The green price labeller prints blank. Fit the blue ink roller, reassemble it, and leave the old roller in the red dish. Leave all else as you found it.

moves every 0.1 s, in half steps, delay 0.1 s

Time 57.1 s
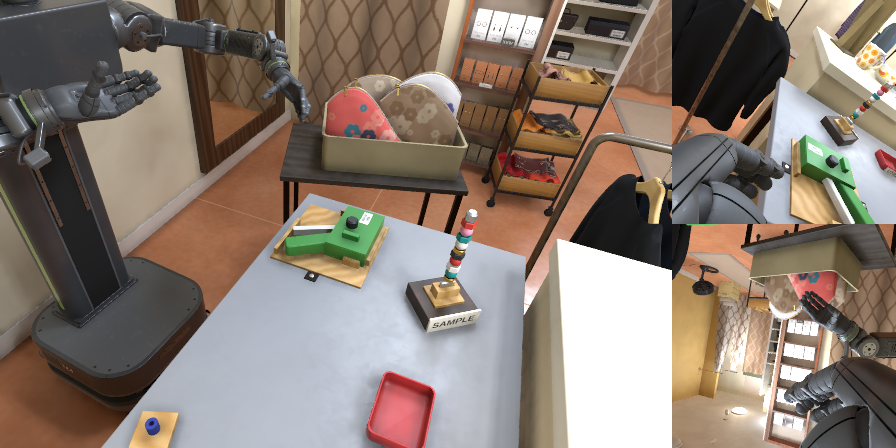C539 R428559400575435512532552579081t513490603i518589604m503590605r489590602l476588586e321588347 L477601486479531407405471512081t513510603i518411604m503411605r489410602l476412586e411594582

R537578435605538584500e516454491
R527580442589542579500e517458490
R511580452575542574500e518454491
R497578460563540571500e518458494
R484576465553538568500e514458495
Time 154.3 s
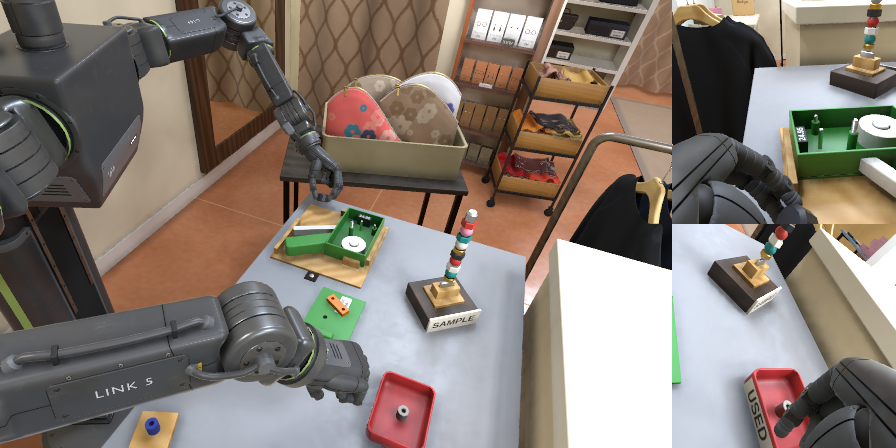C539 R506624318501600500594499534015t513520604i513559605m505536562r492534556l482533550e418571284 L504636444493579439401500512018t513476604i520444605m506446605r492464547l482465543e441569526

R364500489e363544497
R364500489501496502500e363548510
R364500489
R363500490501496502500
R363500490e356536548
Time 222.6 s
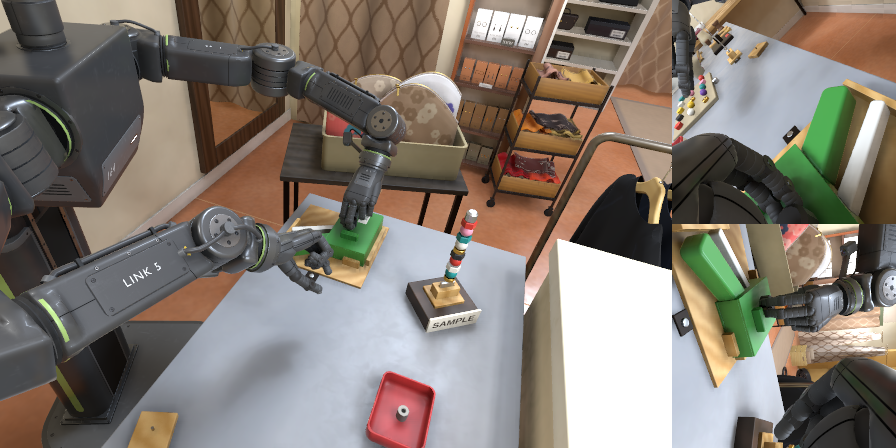C539 R503616360564575486536486592013t512521605i513558606m506536562r492534555l482533550e424570286 L519631417500600500543500590018t513476604i520445605m505447605r492464547l482465543e471578478

L498498501500500500500t500485495i499507498m499508497
Lt500488497i499505499m500506498
hold
Lt500488496
hold
L497498502500496500500t500494498i500503499m500503498
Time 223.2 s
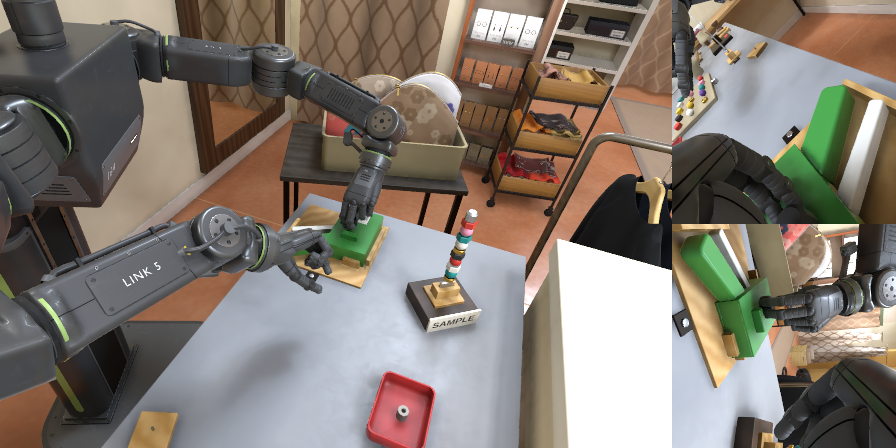C539 R503616360564575486536486592013t512521605i513558606m506536562r492534555l482533550e424570286 L519631416500600500543500590018t513476604i520445605m505447605r492464547l482465543e471578477

L497498502500488500500t500500501i501500500m499500500
L497498502500466500500t500501500i500499500m500499500
L497498502500438500500t500501500i500498500m500498500
L498498504500408500500t500502500i499497500m500498500e481470579
L498498504500386500500t501502500i500497500m500497500
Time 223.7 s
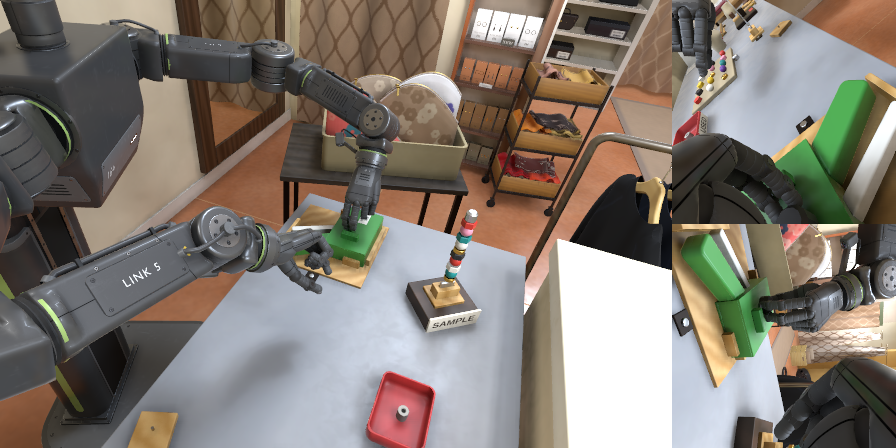C539 R503616360565575486536486592013t512521605i513558606m506536562r492534555l482533550e424570286 L519631416500600500528500596022t512479605i520444605m505445605r492464547l482465543e470577482

L497496502499380498500t500503500i500496500m500495500r500500501l500500502
L494496499497388500500m501496500r500502505l500501503e485404526
L493496500494398499500i500499500l500502505
L493498500496402501500r500501503e494400472
L494498502498404501500r500500502l500500502e500446473
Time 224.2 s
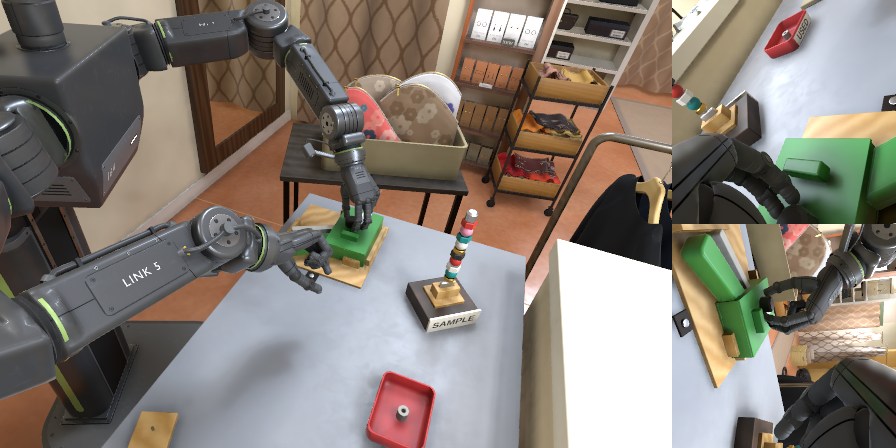C539 R503616360565575486536486592013t512521605i513558606m506536562r492534555l482533550e424571286 L519631417500600501445499583030t513482605i520439605m505440605r492466552l482467547e466561492

L496498501498404501500r500500502l501500501
L500498500499392498500l501500501
L501496502499380498500r500500502l500500501
L502496499500370497500l500500501
L500496500500366497500l500500501e521508412
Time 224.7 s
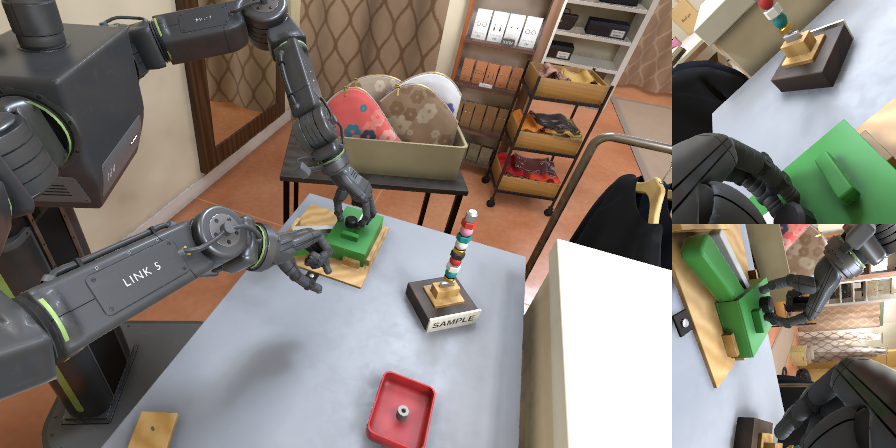C539 R503616360565575486536486592013t512521605i513558606m506536562r492534555l482533550e424571286 L519631417498600500403498523030t513482605i520439605m505440605r492466554l482467549e467555486

L500498500500364497500e519502391
L497500502502366499500e510486373
L497498502502376499500e503484373
L496496501503392500500e494484382
L496496501502426499500
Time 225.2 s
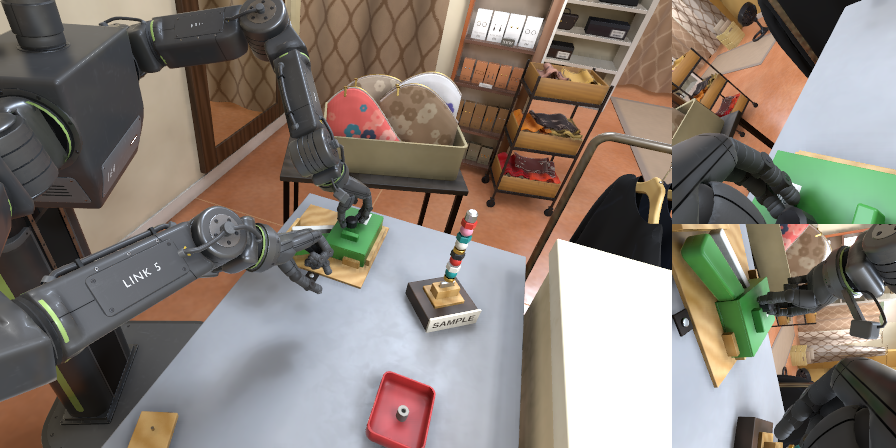C539 R503616360564575486536486592013t512521605i513558606m506536562r492534555l482533550e424571286 L519631417500600499424500436030t513482605i520439605m505440605r492466555l482467550e470554465

L496496501502460499500e495496449
L498496501500484500500
hold
hold
L496500501
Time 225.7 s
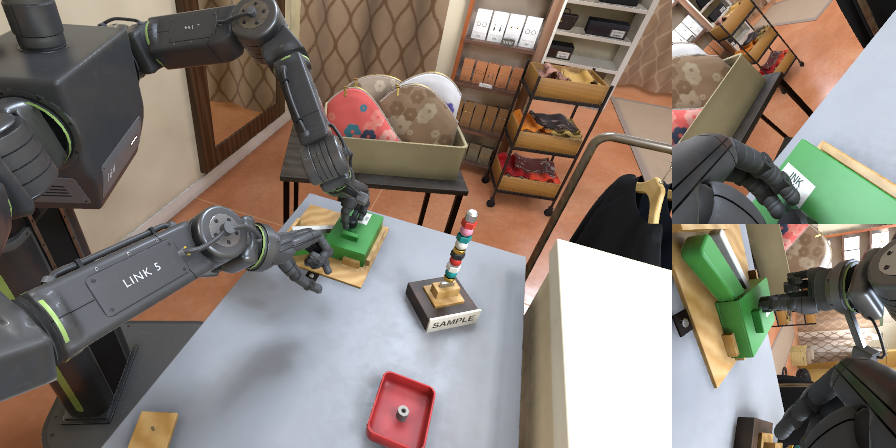C539 R503616360565575486536486592013t512521605i513558606m506536562r492534555l482533550e424571286 L519631417500600500442500418030t513482605i520439605m505440605r492466555l482467550e469552455

Lt500494500i500505500m500505500
L497500502500502500500
Li500506500m500505500
L498498501500504500500t500500499i500506500m500505500
L498498501500508500500i500506500m500505500
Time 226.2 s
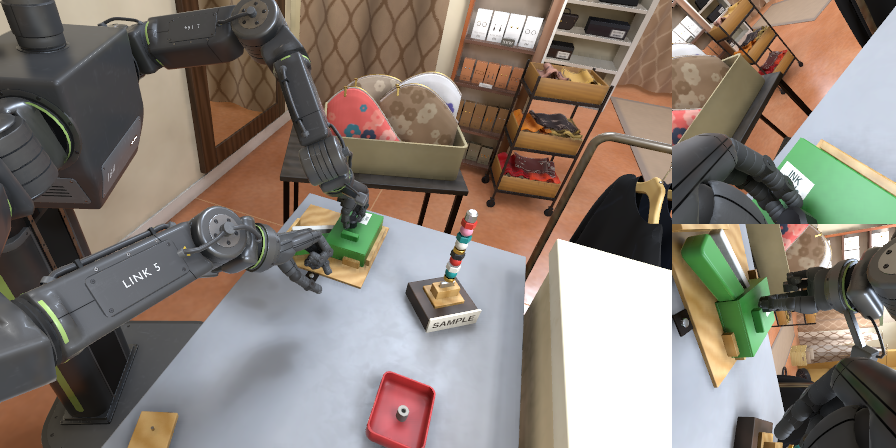C539 R503616360565575486536486592013t512521605i513558606m506536562r492534555l482533550e424571286 L519631417500600500441500419021t513478605i520445606m505445605r492466555l482467550e469552455

L498500501500514500500t500496499i499502499m500501499e502504513
L496500501500528500500t501487498i499504498m500503498r500500499l500500499e504506529
L497500500500550500500t502480495i498507497m500506497r500500497l500500498
L498498501500576500500t502480494i498510497m499509497l501500498
L498498501500602500500i498511496m499510496l501499498e498496591
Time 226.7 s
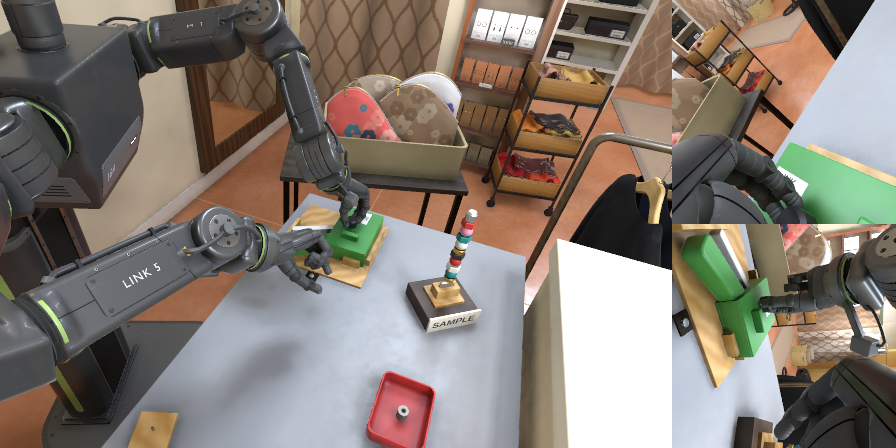C539 R503616360565575486536486592013t512521605i513558606m506536562r492534555l482533550e424571286 L519631417500600500430500428019t513477604i520445605m505446605r492466554l482467549e469552459

L496498501498622501500t501481494r500500498l501499498e499526623
L497498502497632500500r500500498
L497498502497636500500i498511497r500500498l500500498
L496498501499636498500
L496498501499632498500t500481494r500500498l500500498
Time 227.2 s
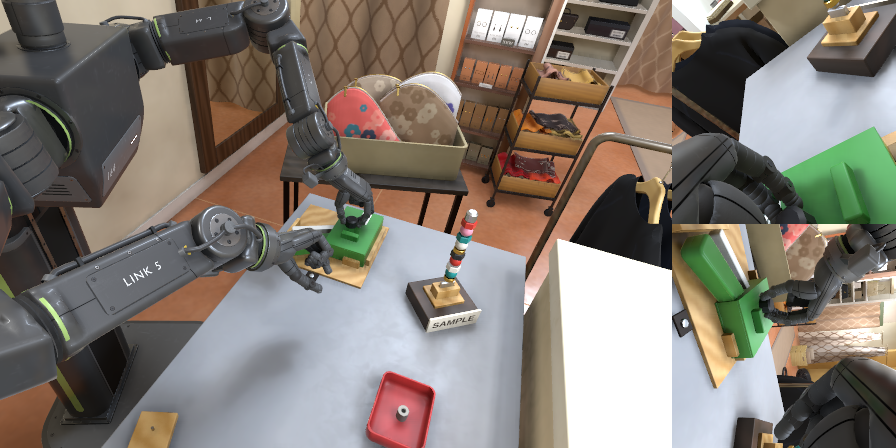C539 R504616360564575486536486592013t512521605i513558606m506536562r492534555l482533550e424571286 L519631417499600501400499503017t513476604i520446605m504447605r492466551l483466546e468555481

L497498502497620500500
L498498501496610498500
L501498502496606498500t501482494m501510496r499499499l500499499e499556528
L501498502496608498500
L501498502496614498500
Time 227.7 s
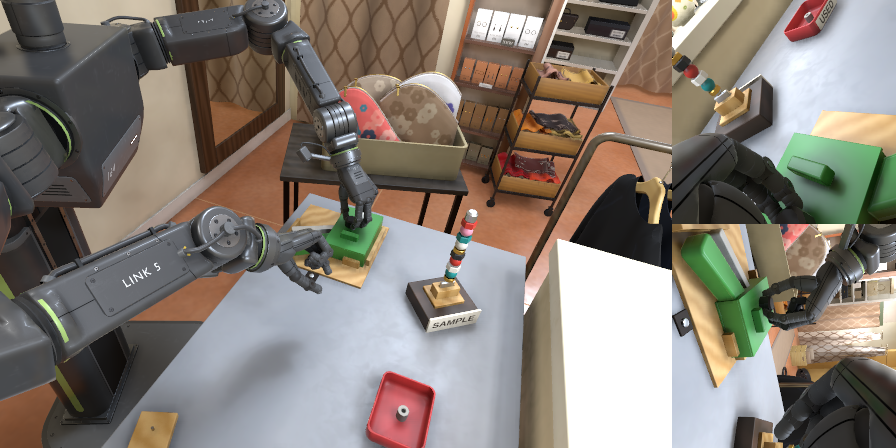C539 R503616360565575486536486592013t512521605i513558606m506536562r492534555l482533550e424571286 L519631417499600502438498578018t512476604i520446605m504446605r492466548l482466544e466559492

L498498501497622500500
L497498500496626501500r500499499l500500499e523576430
L494498499496620501500
L494498499496598501500
L494498499497562500500
